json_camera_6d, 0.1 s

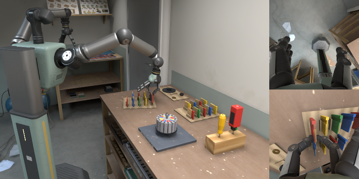R 127 26 1595, -16 93 33, -99 -13 -9, 3, tips 0 -9 145, 23 104 128, 0 11 147, -23 104 128. L -609 -412 1984, 1 94 35, 92 13 -38, 126, tips 0 76 145, 23 -74 147, 0 -74 147, -23 -74 147. Base. Camera 678, -1 -94 -35
{"right": {"position": [0.127, 0.026, 1.595], "rotation": [0.044, 0.345, -0.938, -0.987, -0.131, -0.095], "gripper": 0.003, "thumb": [0.000, -0.009, 0.145], "index": [0.023, 0.104, 0.128], "middle": [0.000, 0.011, 0.147], "ring": [-0.023, 0.104, 0.128]}, "left": {"position": [-0.609, -0.412, 1.984], "rotation": [0.399, -0.321, 0.859, 0.917, 0.134, -0.376], "gripper": 0.126, "thumb": [0.000, 0.076, 0.145], "index": [0.023, -0.074, 0.147], "middle": [0.000, -0.074, 0.147], "ring": [-0.023, -0.074, 0.147]}, "base": [0.000, 0.000, 0.000]}

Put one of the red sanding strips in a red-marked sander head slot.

{"right": {"position": [0.128, -0.017, 1.574], "rotation": [-0.008, 0.342, -0.940, -0.989, -0.142, -0.044], "gripper": 0.000, "thumb": [0.000, 0.002, 0.139], "index": [0.023, 0.103, 0.128], "middle": [0.000, -0.003, 0.140], "ring": [-0.023, 0.103, 0.128]}, "left": {"position": [-0.610, -0.412, 1.984], "rotation": [0.399, -0.323, 0.858, 0.917, 0.132, -0.376], "gripper": 0.126, "thumb": [0.000, 0.076, 0.145], "index": [0.023, -0.074, 0.147], "middle": [0.000, -0.074, 0.147], "ring": [-0.023, -0.074, 0.147]}, "base": [0.000, 0.000, 0.000]}
